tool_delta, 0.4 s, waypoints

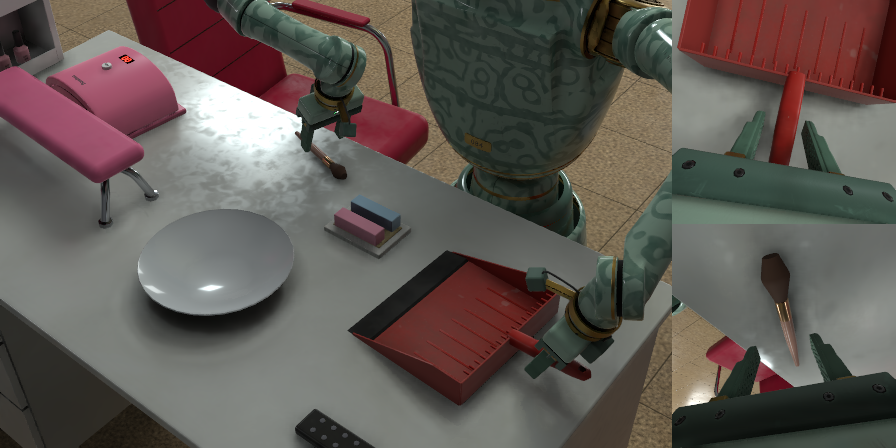R -63 1015 1438, -18 94 30, -85 1 -53, 62. L 256 1017 891, -30 91 28, 69 0 73, 46. Camera 1849, -3 65 76, 100 4 0

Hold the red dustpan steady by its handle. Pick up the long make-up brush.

R497502529500500501500 L500500502
